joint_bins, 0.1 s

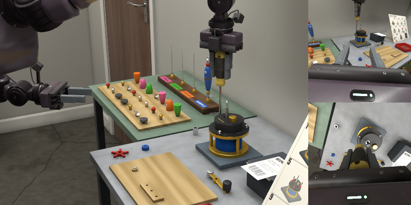R joints 125 53 -138 84 -74 22 -71, 517 -415 236, 0 0 -100, 10 -99 0, 33. L joints -28 31 -38 120 -13 11 1, 296 -77 162, 50 -87 0, -87 -50 0, 49. Torso joints 785. Base. Camera -629 -1207 693, 69 63 -36, 67 -75 -4

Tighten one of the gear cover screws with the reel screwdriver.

130 126 124 128 131 130 89 0 128 128 128 128 128 128 128 114 128 128 128 128
